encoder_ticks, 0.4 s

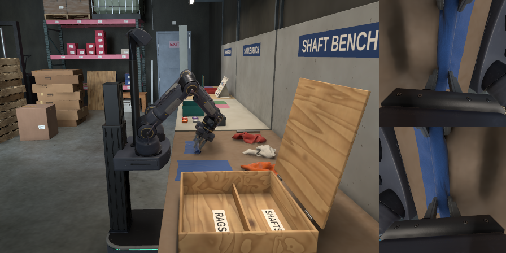R joints -11 46 11 98 -14 72 -54, 352 -66 824, -50 0 -87, 87 0 -50, 26. L joints -11 45 9 99 -14 71 -57, 354 78 824, -50 -1 -87, -87 0 50, 26. Torso joints 436. Base. Camera 295 -1817 1374, 1 97 -23, 100 -1 -1
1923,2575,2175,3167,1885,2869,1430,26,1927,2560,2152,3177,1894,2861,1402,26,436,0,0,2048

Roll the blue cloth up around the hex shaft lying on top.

1869,2476,2160,3303,1813,2699,1509,0,1874,2461,2137,3310,1826,2693,1479,0,435,0,0,2048
